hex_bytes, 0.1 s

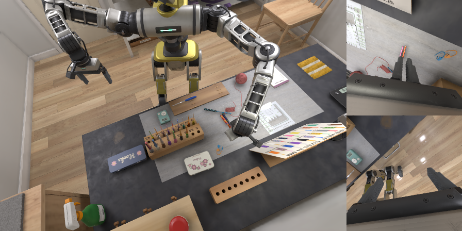R -418 581 525, 0 100 0, -100 0 6, 110. L 224 762 313, 13 95 29, -86 26 -44, 10. Base. Camera 835, -9 87 48, 99 10 0

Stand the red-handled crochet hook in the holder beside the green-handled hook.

8008008008008008000008217EF84682974C7F9E91800800800
